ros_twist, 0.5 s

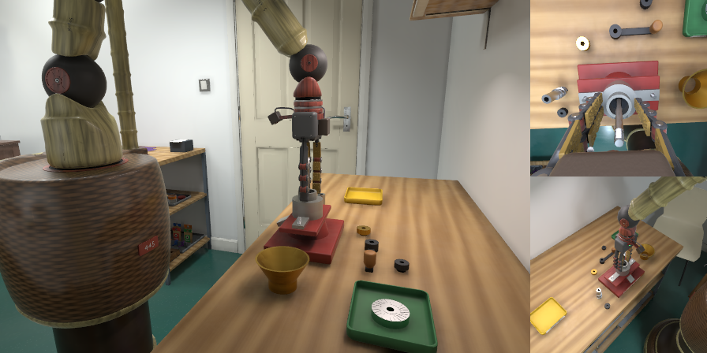R 526 195 136, 0 0 -100, 7 -100 0, 57. Base. Camera 755 -520 346, -42 88 -23, 91 42 -3

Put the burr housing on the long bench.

twist: {linear: {x: -0.001, y: 0.000, z: -0.001}, angular: {x: 0.00, y: 0.00, z: 0.00}}
gripper: {position: 0.034}
cmd_vel: {linear: {x: 0.000, y: 0.000}, angular: {z: 0.000}}
